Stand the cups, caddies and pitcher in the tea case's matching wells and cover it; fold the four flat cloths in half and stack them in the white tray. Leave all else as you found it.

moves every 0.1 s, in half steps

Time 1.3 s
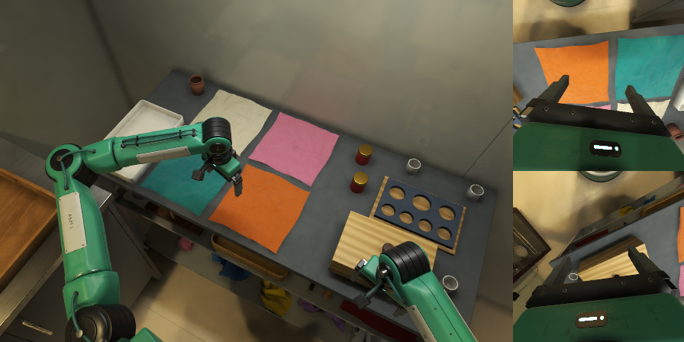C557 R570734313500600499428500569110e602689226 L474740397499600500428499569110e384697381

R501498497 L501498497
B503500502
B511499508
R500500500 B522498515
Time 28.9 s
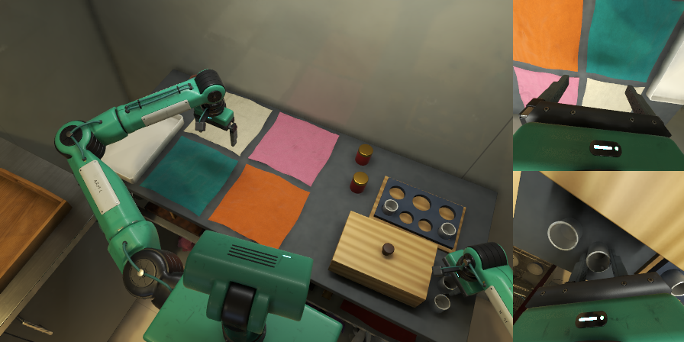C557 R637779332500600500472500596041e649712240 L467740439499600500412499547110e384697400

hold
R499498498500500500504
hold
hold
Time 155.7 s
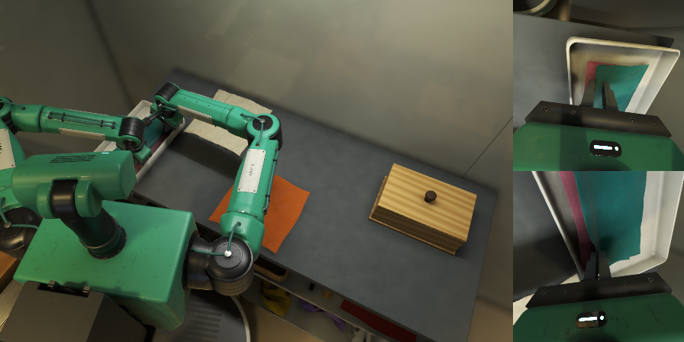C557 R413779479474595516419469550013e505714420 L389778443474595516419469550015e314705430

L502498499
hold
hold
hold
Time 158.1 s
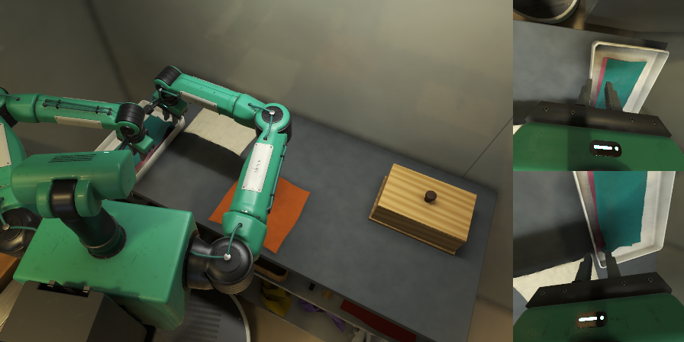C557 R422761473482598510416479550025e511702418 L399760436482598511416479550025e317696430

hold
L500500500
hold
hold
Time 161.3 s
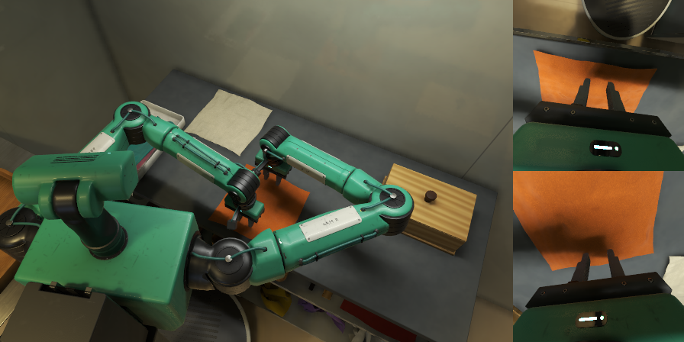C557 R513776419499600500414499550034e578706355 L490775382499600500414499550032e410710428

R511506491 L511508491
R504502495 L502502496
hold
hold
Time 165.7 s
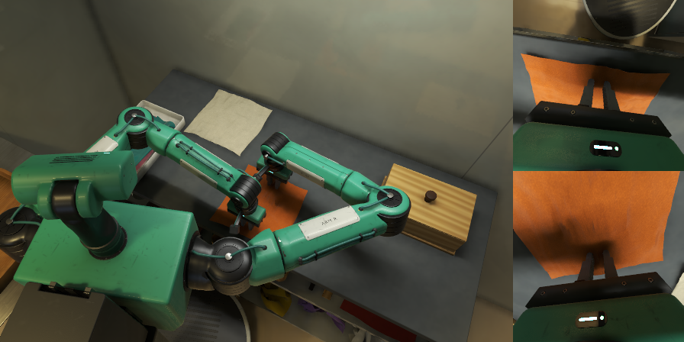C557 R514783420500600499413500550013e578709356 L491783383500600500414499550014e411714427

hold
hold
R497502499503500501495 L501502497499500498495
hold
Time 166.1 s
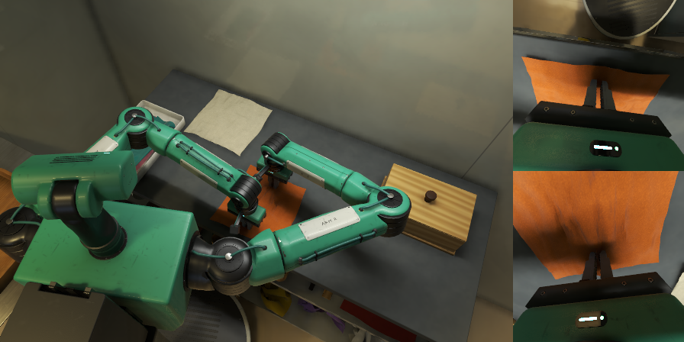C557 R514783420500600500413500550007e578709356 L491783383500600500414499550008e411714427

R497502499500500500500 L499502498499500498497
hold
R497502499500500500495
hold
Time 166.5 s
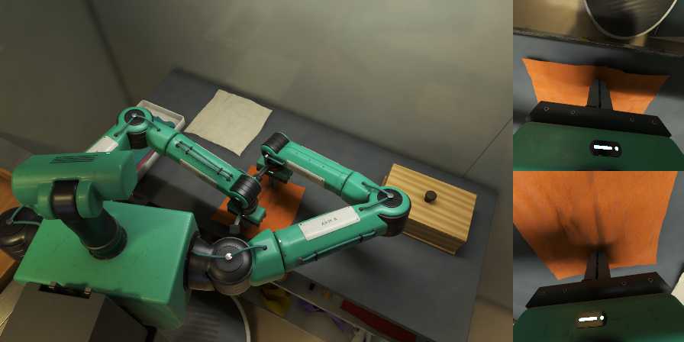C557 R513783420500600500413500550002e578709356 L491783383500600500414500550001e411714428

hold
hold
hold
hold
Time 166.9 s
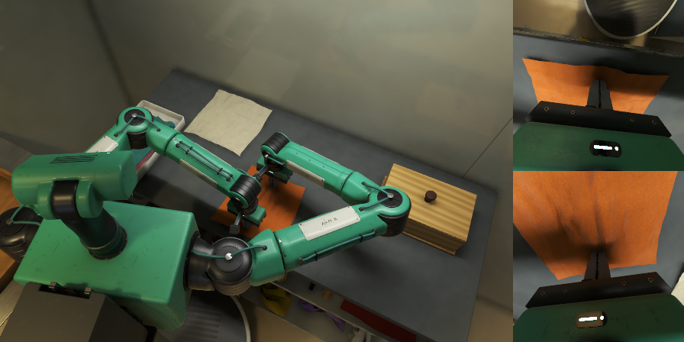C557 R513783420500600499413500550002e578709356 L491783383500600500414500550001e411714428

hold
hold
hold
hold
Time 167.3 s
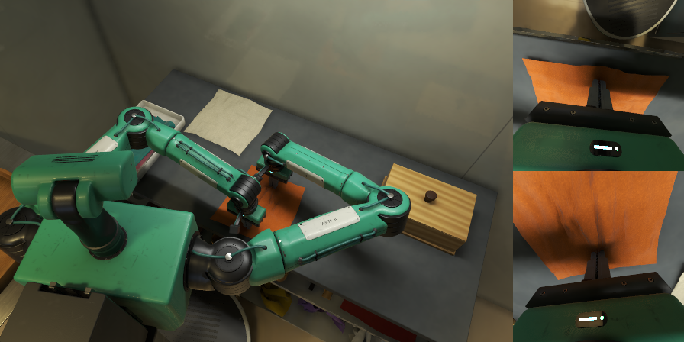C557 R513783420500600499413500550002e578709356 L491783383500600500414500550001e411714428

hold
hold
hold
hold
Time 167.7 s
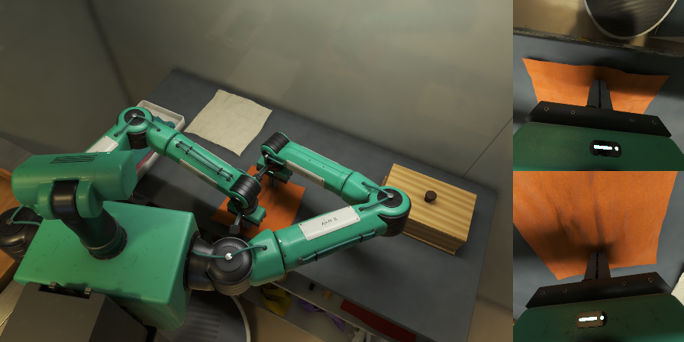C557 R513783420500600499413500550002e578709356 L491783383500600500414500550001e411714428

hold
hold
hold
hold
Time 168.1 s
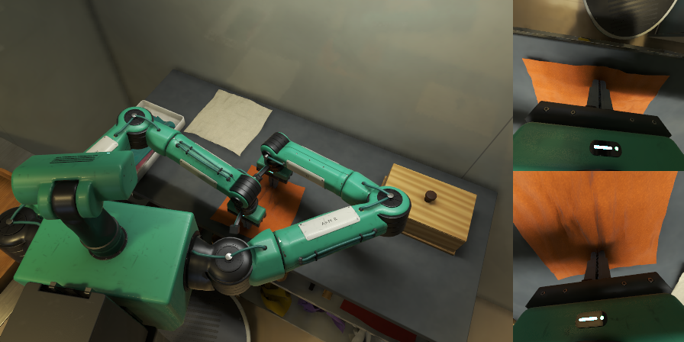C557 R513783420500600499413500550002e578709356 L491783383500600500414500550001e411714428

hold
hold
hold
hold
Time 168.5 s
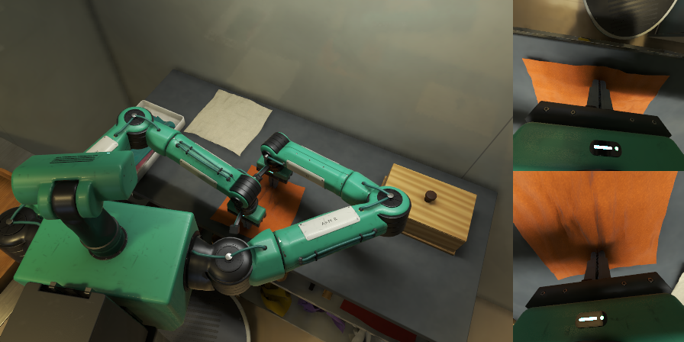C557 R513783420500600499413500550002e578709356 L491783383500600500414500550001e411714428

hold
hold
hold
hold
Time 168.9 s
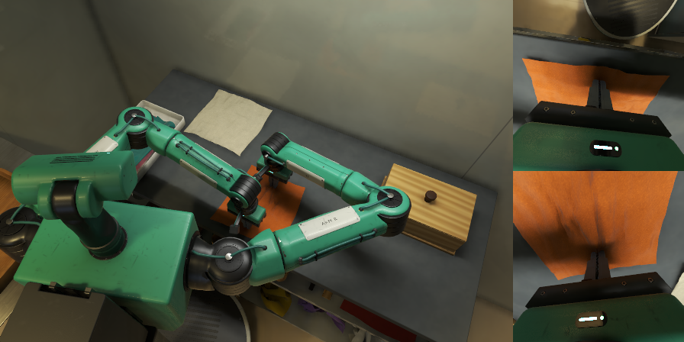C557 R513783420500600499413500550002e578709356 L491783383500600500414500550001e411714428

hold
hold
hold
hold
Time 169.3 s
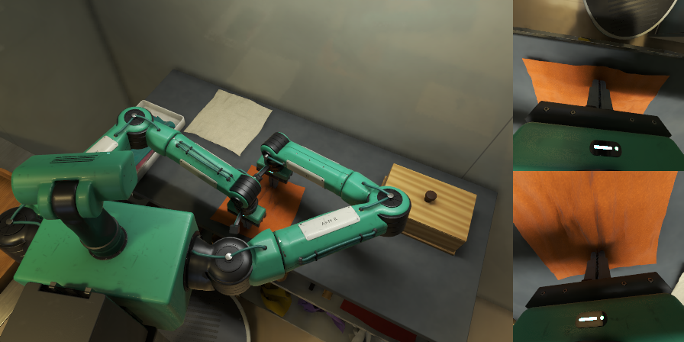C557 R513783420500600499413500550002e578709356 L491783383500600500414500550001e411714428

hold
hold
hold
hold
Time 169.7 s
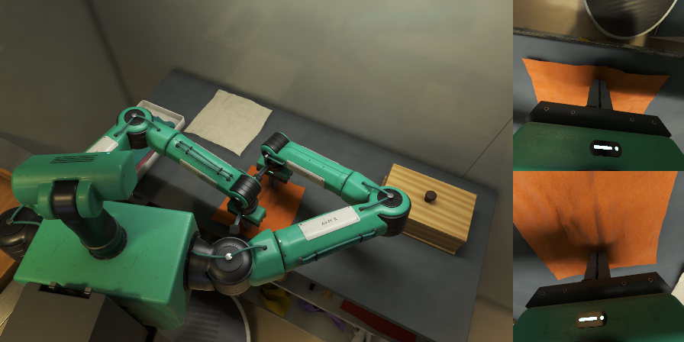C557 R513783420500600499413500550002e578709356 L491783383500600500414500550001e411714428

hold
hold
hold
hold
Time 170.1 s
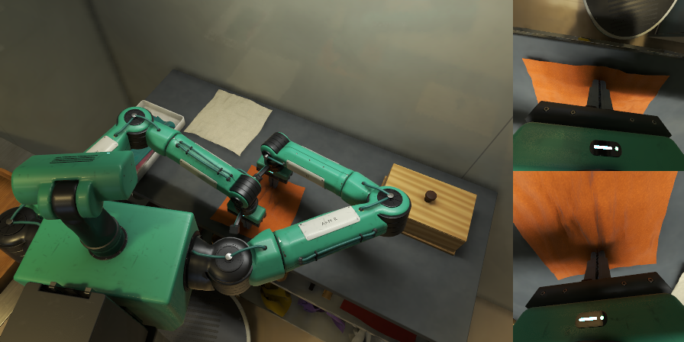C557 R513783420500600499413500550002e578709356 L491783383500600500414500550001e411714428

hold
hold
hold
hold
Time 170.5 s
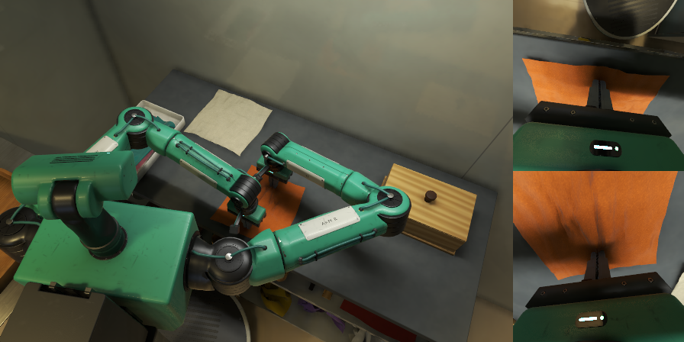C557 R513783420500600499413500550002e578709356 L491783383500600500414500550001e411714428

hold
hold
hold
hold
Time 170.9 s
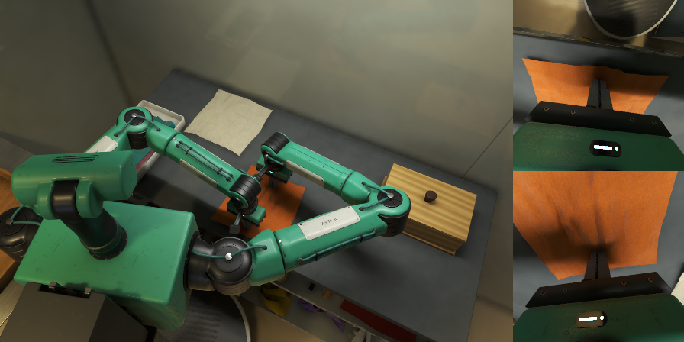C557 R513783420500600499413500550002e578709356 L491783383500600500414500550001e411714428

hold
hold
hold
hold
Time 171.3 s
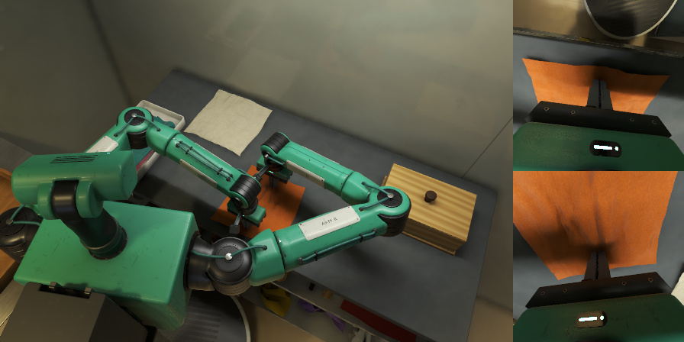C557 R513783420500600499413500550002e578709356 L491783383500600500414500550001e411714428

hold
hold
hold
hold
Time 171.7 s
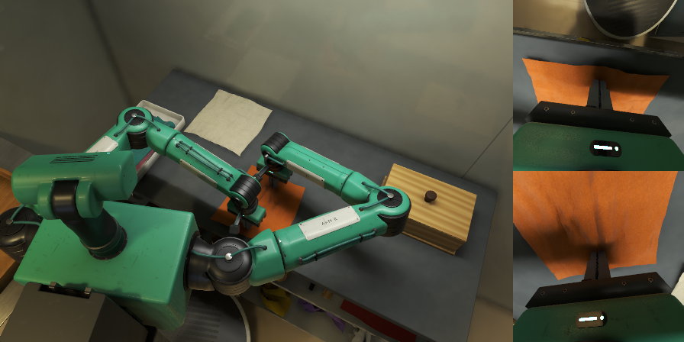C557 R513783420500600499413500550002e578709356 L491783383500600500414500550001e411714428

hold
L498500497
R497498499 L498498497
R497494499 L499494498500500500500
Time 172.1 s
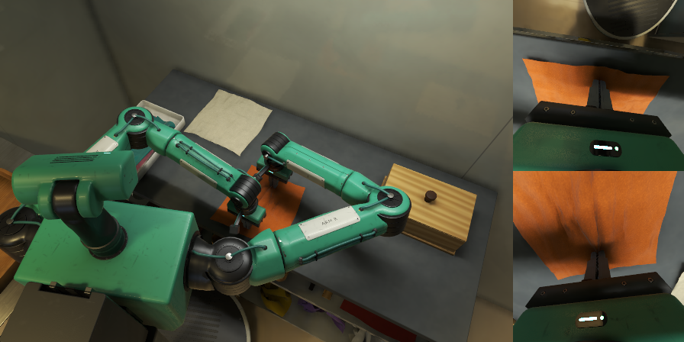C557 R513783420500600500413500550002e578709356 L491783383500600500414500550001e411714428

R499490498 L499488498
R499484498 L499484498
R499482498 L496482498
R497482499 L497482499
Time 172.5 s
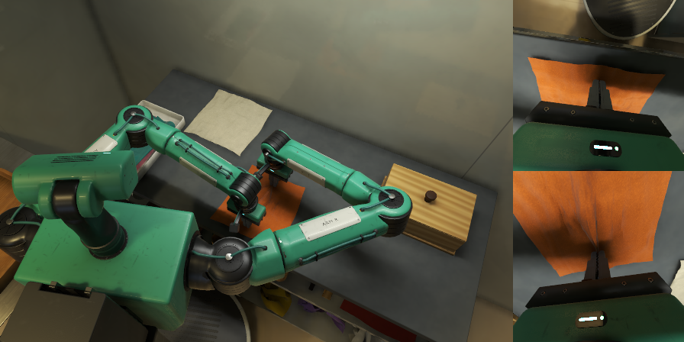C557 R514780420500600500413500550002e578708355 L491780383500600500413500550001e411713428

R497484499 L497486499
R497490499 L499490498
R499494498 L499494498
hold
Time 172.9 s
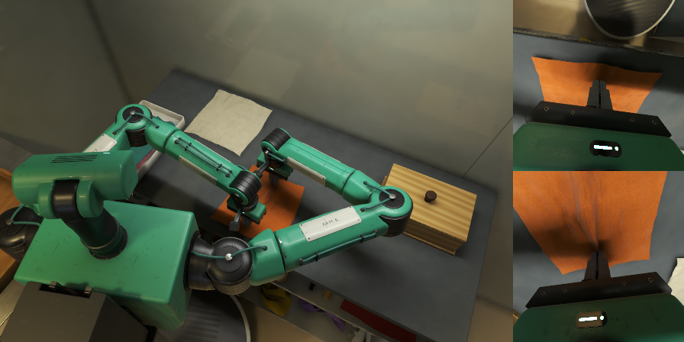C557 R514779420500600500413500550002e578707355 L491778383500600500413500550001e411712428

hold
hold
L498500497500500500521
L500502496500500500540
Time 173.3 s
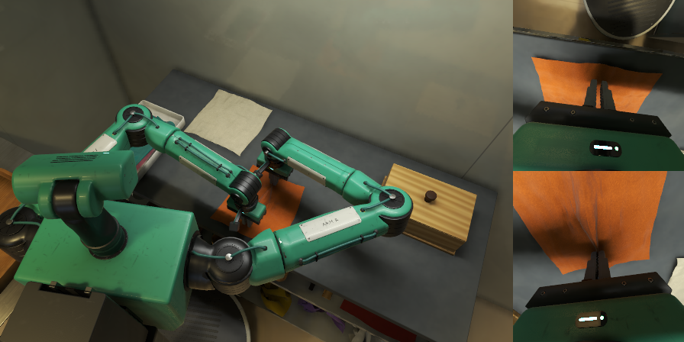C557 R514779420500600500413500550002e578707355 L491778383500600500413500550019e411712428

L501504497500500500536
L499506498
L497508499
L497510499
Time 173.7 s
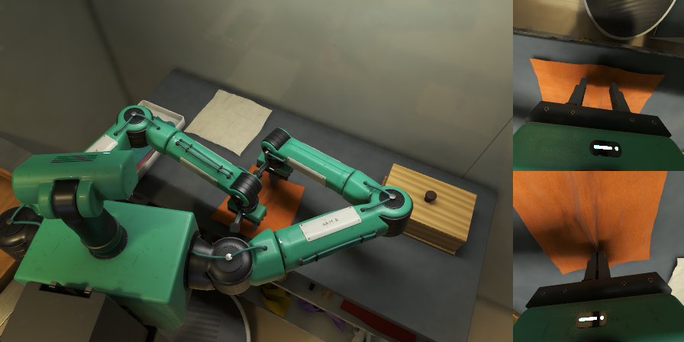C557 R514779420500600500413500550002e578707355 L491780383500600500414500550044e411713427

L497512499
L499512498
L499510498
L497508499
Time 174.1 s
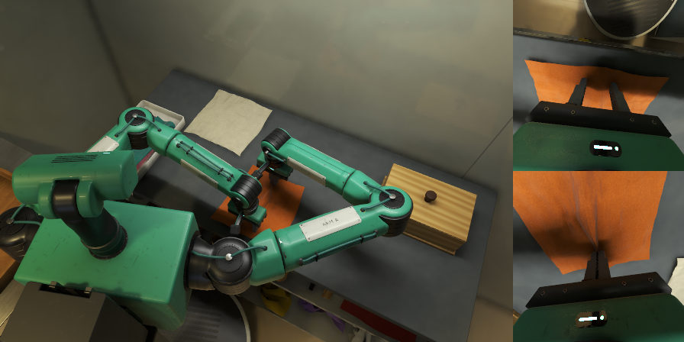C557 R514779420500600500413500550002e578707355 L491783383500600500414500550044e411715427

L497504499
L497504499
hold
R497498499
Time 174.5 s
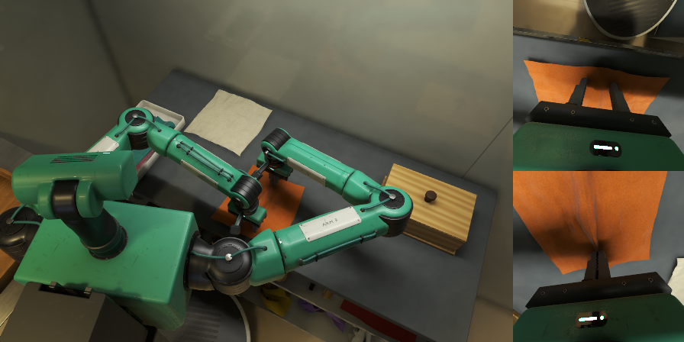C557 R514779420500600500413500550002e578707355 L491783383500600500414500550044e412715427

hold
hold
L497504499500500500494
hold
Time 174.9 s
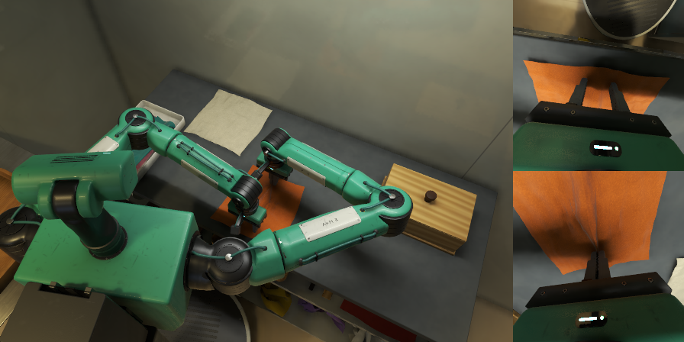C557 R513779420500600500413500550002e578707355 L491783383499600500414499550039e412715427

hold
L499504498499500498500
L499504498499500498493
hold
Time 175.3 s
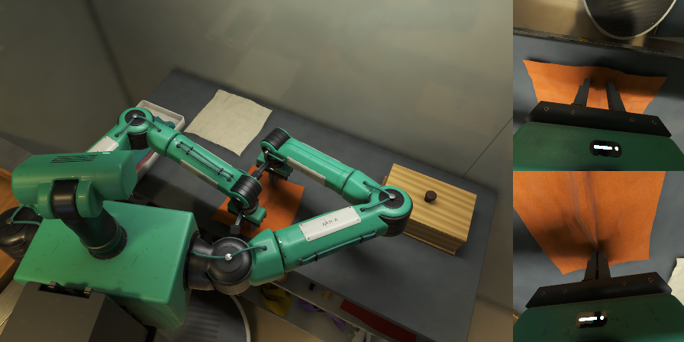C557 R513779420500600500413500550002e578707355 L491783383499600500413499550032e412715427

L501504497499500498493
hold
L501504497499500498493
hold
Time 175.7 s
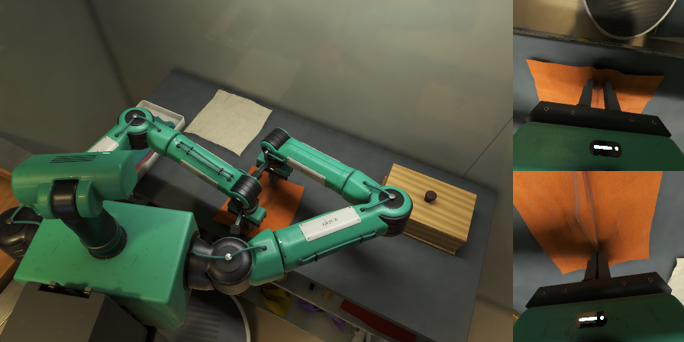C557 R513779420500600500413500550002e578707355 L491783383499600500413499550021e412715427

L501504497499500498493
hold
L499504498499500498493
hold
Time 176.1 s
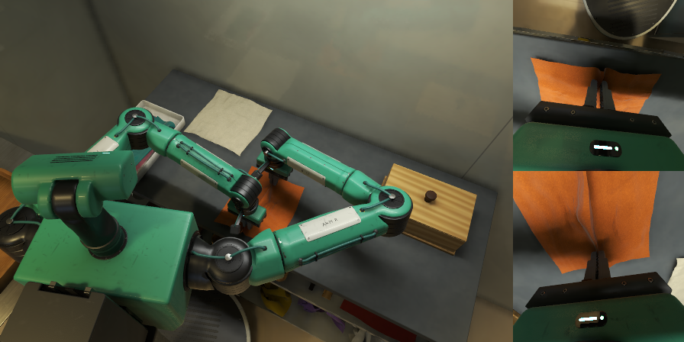C557 R513779420500600500413500550002e578707355 L491783383500600500413500550007e411715427

hold
hold
hold
hold
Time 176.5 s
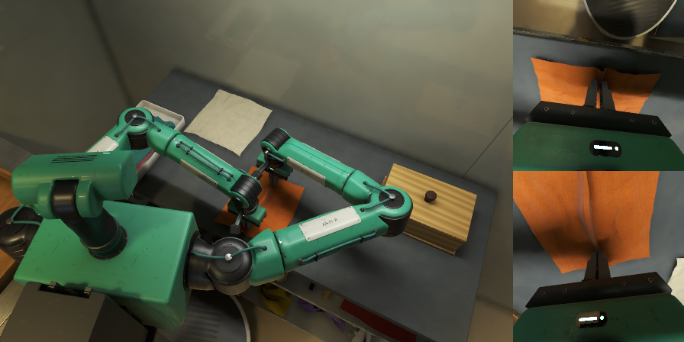C557 R513779420500600500413500550002e578707355 L491783383500600500413500550007e411715427

hold
hold
hold
hold
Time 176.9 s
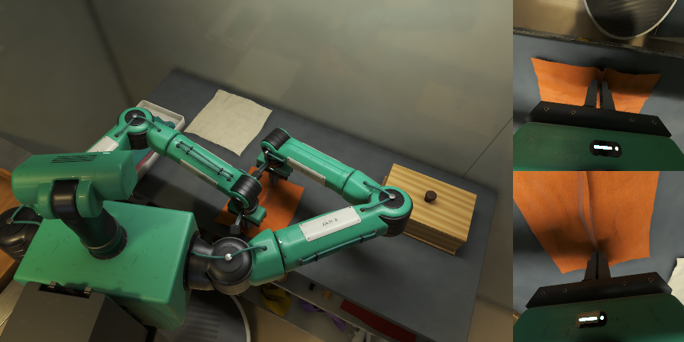C557 R513779420500600500413500550002e578707355 L491783383500600500413500550007e411715427

L500504496500500500495
hold
hold
hold
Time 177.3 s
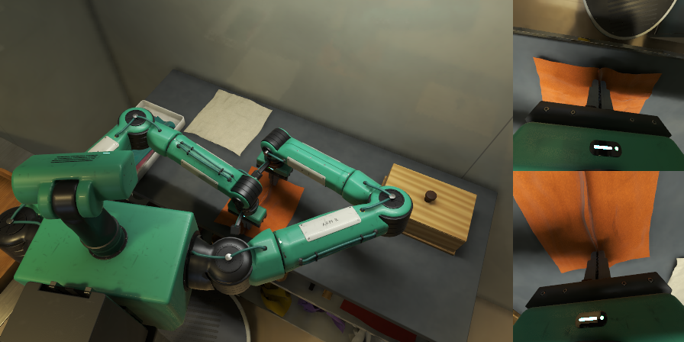C557 R513779420500600500413500550002e578707355 L491783383499600500413499550002e412715427

hold
hold
hold
hold
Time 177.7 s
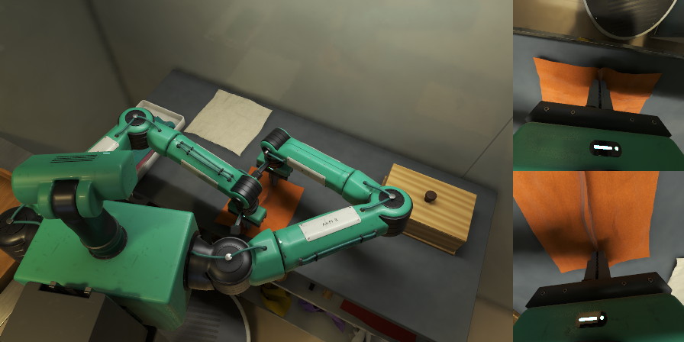C557 R513779420500600500413500550002e578707355 L491783383499600500413499550002e412715427

R499494498 L499500498
R499490498 L499494498
R499484498 L497486499e497490502
R496480498 L496478498e499482503
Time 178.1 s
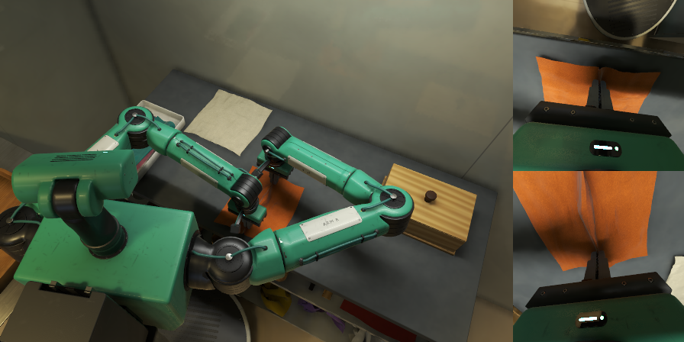C557 R514776420500600500413500550002e579706355 L491781383500600500413500550002e411714427

R496472498e501492497 L496468498
R499466498e501484497 L499458498
R497456499 L500450500
R496456498 L498450497
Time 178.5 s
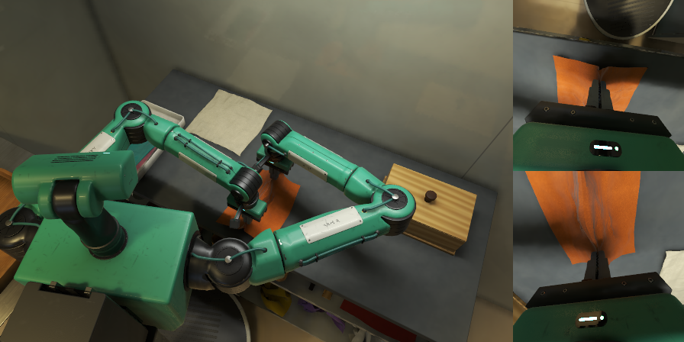C557 R513769420500600500413500550002e579704354 L491772383500600500413500550002e411708428

R497454499 L497446499
R499452498 L497444499
R498450497 L496444498
R497450499 L497444499
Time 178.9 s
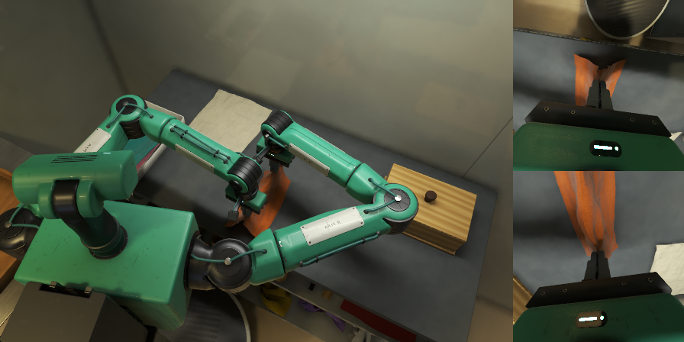C557 R513758419500600500413500550002e579701353 L491760383500600500413500550002e411703428

R496452500 L496444500
R494454501 L496444500
R491454501e498482504 L492446502
R488454503e495476508 L487448505
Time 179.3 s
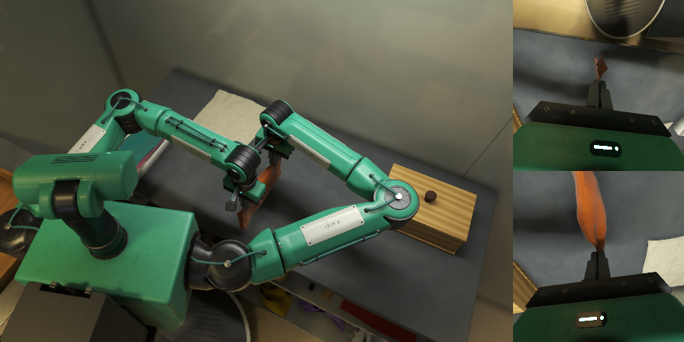C557 R512748420500600500413500550002e578698354 L490748384500600500413500550002e409697428

R478458511501500502500 L476454510501500502500
R466464518 L466462518
R458472523501500502500 L458470523502500503500
R454478525502500503500 L453478526502500503500
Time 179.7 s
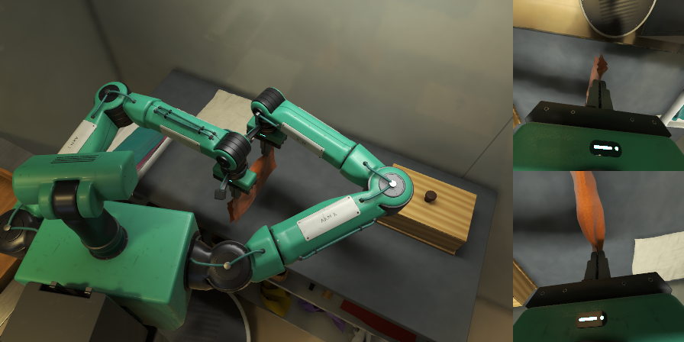C557 R505741425498600501413498550002e575693361 L483740388498600501413498550002e403693430

R452484524502500503500 L453484526502500503500
R452488524504500502500 L452488524502500503500
R451492527504500502500 L452492524502500503500
R451494527502500503500 L451496527502500503500
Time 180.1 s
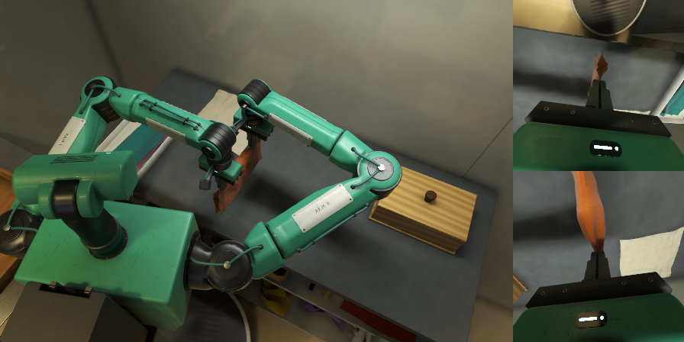C557 R495739431496600502413495550002e570691370 L472738394496600502413495550002e394691434

R450496525502500503500e474488539 L451498527502500503500
R452498524502500503500 L453498526502500503500
R452498524502500503500 L452498524502500503500e453496512
R451498527502500503500 L450500525502500503500e451496511
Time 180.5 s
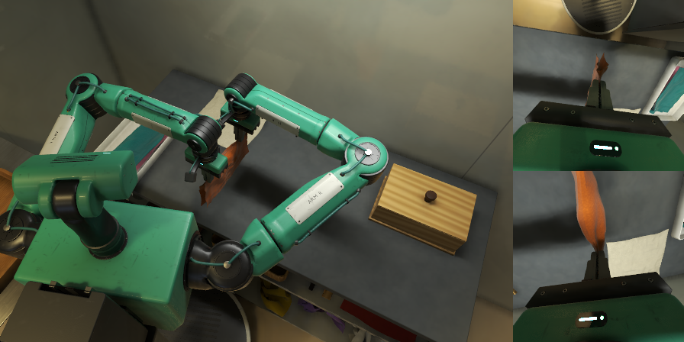C557 R484739437493600503414493550002e563689379 L462738400494600504414493550002e383691437

R449498528502500503500 L449498528502500503500
R448498526502500503500 L449498528502500503500
R450498525504500502500 L451498527502500503500
R451498527504500502500 L452500524502500503500e450482502
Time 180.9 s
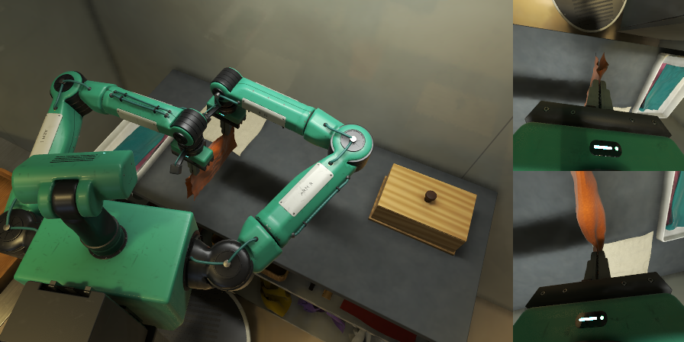C557 R473739443491599505414490549002e556688388 L451738407491599505414490550002e372691439

R451498527502500503500 L450498525502498503500e444462496
R450498525502500503500 L450498525502498503500e445476498
R450498525502500503500 L451498527502500503500
R451498527502498503500 L453498526502500503500
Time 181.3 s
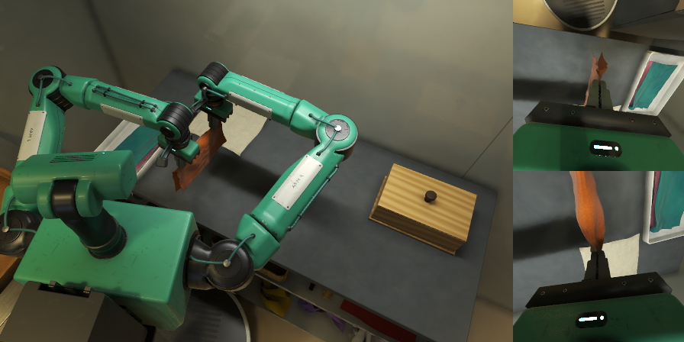C557 R463739450489599506414487549002e548688396 L440738413489599506414487549002e361686439

R451498527502498503500 L453498526502500503500
R450498525505500504500 L451498527502500503500
R450498525 L451500527502500503500
R452498524502500503500e458496527 L453500526502500503500
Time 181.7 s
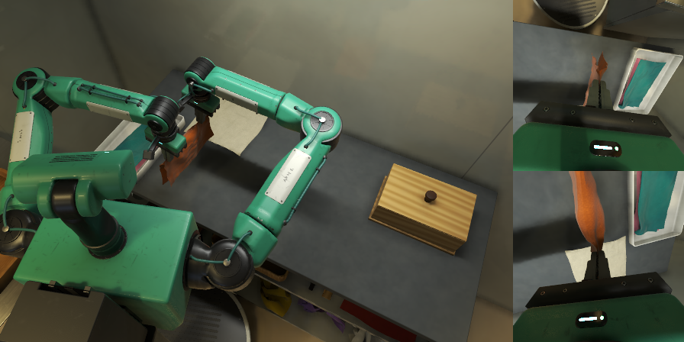C557 R452739456486599508414484549002e540688402 L430738419486599507414484549002e349687438

R451498527502500503500 L451498527503500505500
R451498527503500505500 L450498525503500505500e451486488
R452498524503500505500 L452500524502500503500e449470481
R452498524 L453498526502500503500e448478482
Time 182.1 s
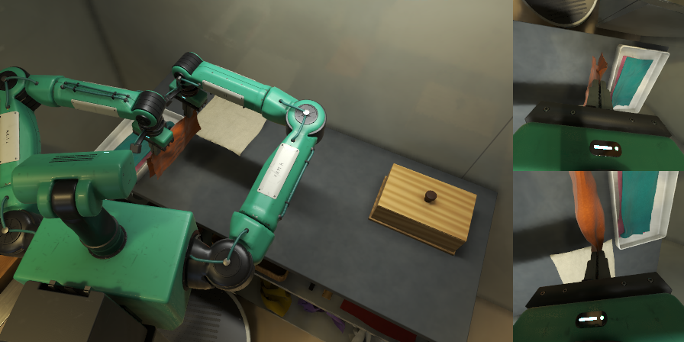C557 R441739462483598509415481548002e531688408 L419738425483598509415481549002e338684435

R453498526502500503500 L453498526504500502500
R451500527503500505500 L451500527503500505500
R453500526 L453498526
R453498526504500502500 L453498526502500503500
